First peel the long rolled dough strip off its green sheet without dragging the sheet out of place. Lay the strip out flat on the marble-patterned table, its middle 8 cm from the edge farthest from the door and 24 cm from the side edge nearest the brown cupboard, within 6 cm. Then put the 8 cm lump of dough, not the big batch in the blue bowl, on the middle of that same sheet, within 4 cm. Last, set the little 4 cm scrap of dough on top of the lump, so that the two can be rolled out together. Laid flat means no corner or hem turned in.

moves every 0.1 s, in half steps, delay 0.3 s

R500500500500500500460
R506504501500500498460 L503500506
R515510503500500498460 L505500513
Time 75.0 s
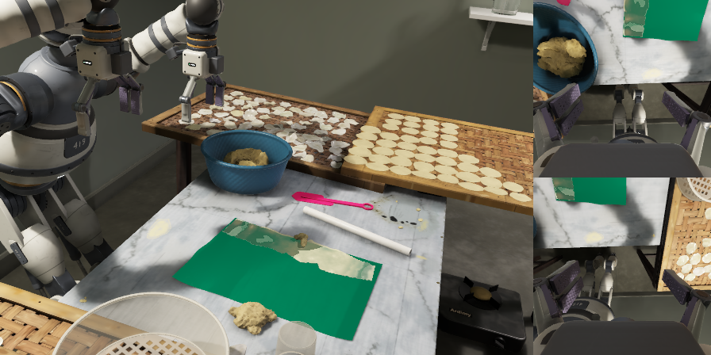C527 R428586463500600500463500407120e374552430 L464598517500600500463500407120e457553583

R532520510499498494500e526516497 L511500528
R552532515498496490460e538520499 L516500544
R571544519497496486464 L523500559
R582550523497496484500 L528500570
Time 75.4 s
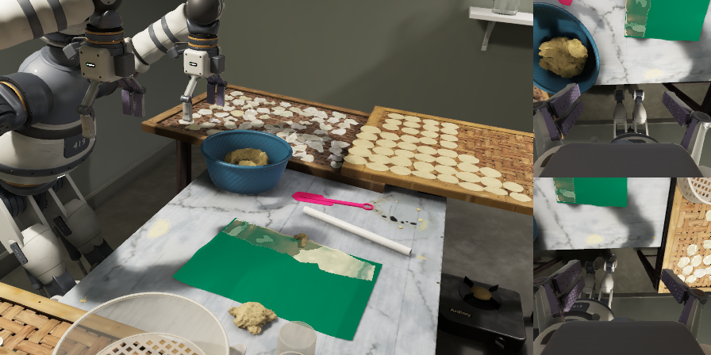C527 R431587463501600500463500407109e375552431 L465598519500600500463500407120e457553585

R586554524497494482500 L531500576e502516563
R590554524498494480500 L531500576e502520563
R590554524498494480500 L531500576e497518560
R590554526496494480500 L529500576e493516558
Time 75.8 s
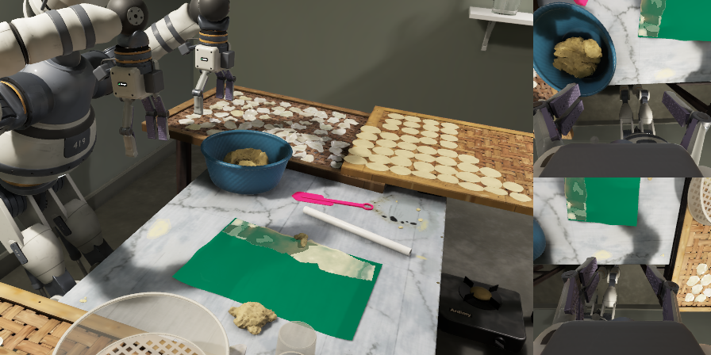C527 R446597467510599498466501406071e384555432 L470598532500600499463499407120e458554595

R590556526496496480500 L528500572e494520552
R590554524498496480500 L526498562
R592556523498494480500 L519500547
R590556524498494478500e544522530 L512500532
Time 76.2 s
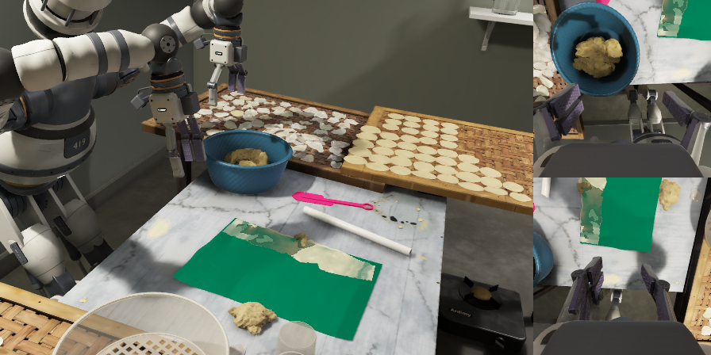C527 R464608472522597496470503405062e395559436 L476599548500600499463499407120e457558609

R592556523496494478500e546522536 L508500519
R590554524496494480500
R590554526498494480500 L500500500
R590554524498496478500
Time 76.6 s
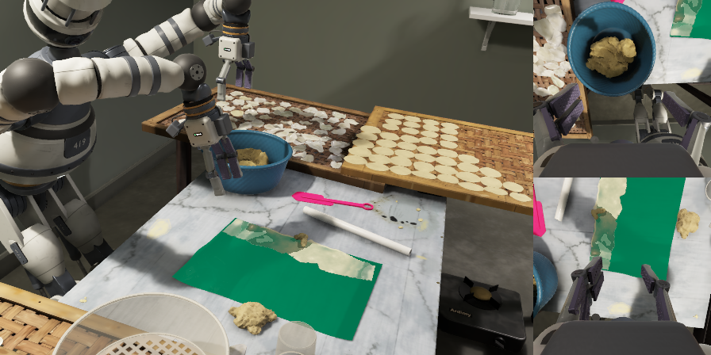C527 R483620477534594495474505404062e405564442 L480598557500600500463500407120e456561616

R592554523496496478500
R590554524496494480500
R586552522496494480500
R577544520496496480500
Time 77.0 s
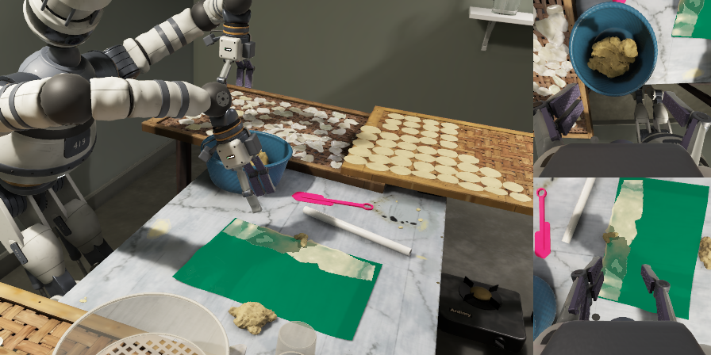C527 R502632482546589495478506403062e416572451 L480598557500600500463500407120e456561617

R558532515497498484500
R538520509498498490500
R523510504499498494500
hold
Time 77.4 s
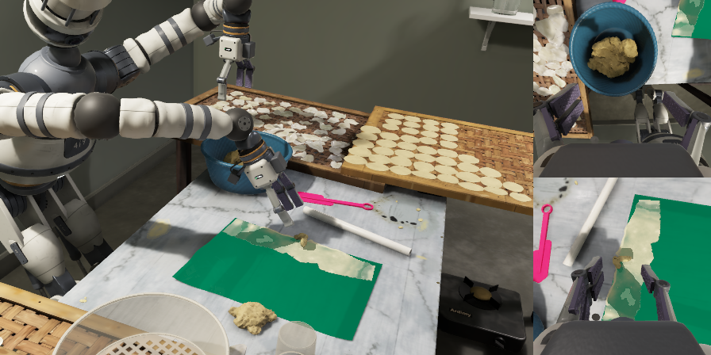C527 R520643487556582495482506402062e425585465 L480598557500600500463500407120e456561617

hold
R500500498500500498500
hold
hold
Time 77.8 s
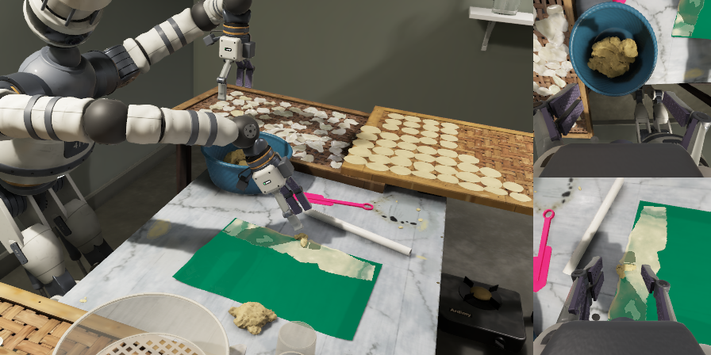C527 R523644488558581495483506402062e427587467 L480598557500600500463500407120e456561617

R504508499
R507520497
R511534496
R511540496
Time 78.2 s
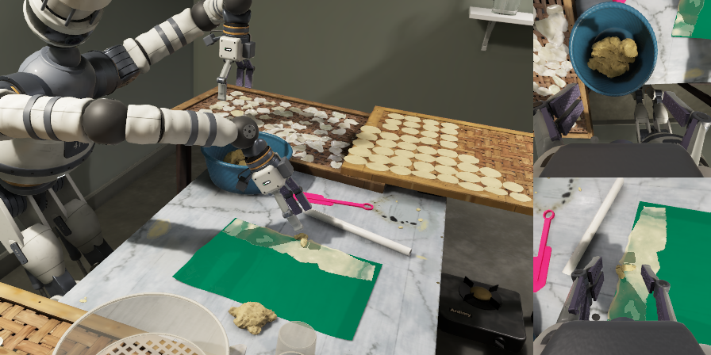C527 R523645487559581495483506402062e427588467 L480598557500600500463500407120e456561617

R507538497
R506530499
R503518504
R502510510
